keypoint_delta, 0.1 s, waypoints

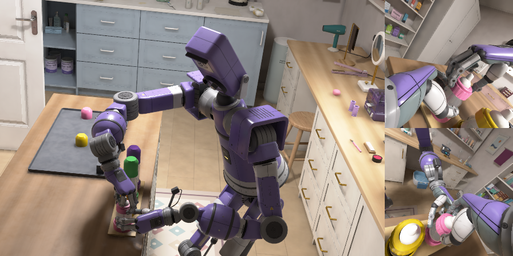R -128 1053 1424, -1 100 1, 73 2 -68, 47, tips 14 16 124, 24 78 125, 6 78 125, -10 40 63. L -123 1098 1421, -82 31 49, 51 0 86, 49, tips 16 -14 124, 24 -78 125, 6 -78 125, -10 -43 56. Base. Camera 1155, 5 46 89, 99 -10 0

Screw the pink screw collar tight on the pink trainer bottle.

R500499501551502505454500490t502520496i499488498m500490497r500500496 L501501499493498488508498512t503463489i497519496m499518494r500500500 B500500500
